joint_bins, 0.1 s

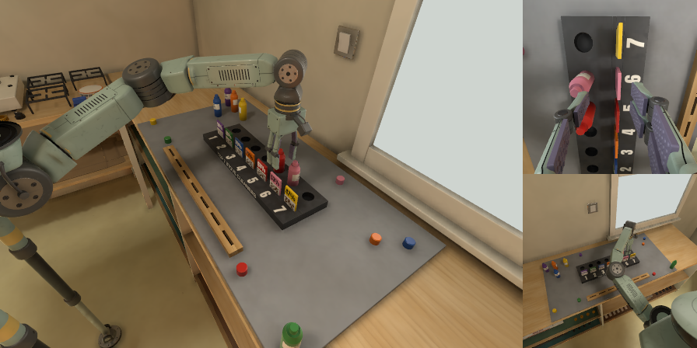R joints -23 108 88 68 74 98 43, 821 -139 165, 0 0 -100, -100 0 0, 55. Torso joints 619. Base. Camera 431 -614 606, 43 64 -64, 84 -54 2

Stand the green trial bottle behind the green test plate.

132 131 130 135 124 125 118 116 128 128 128 128
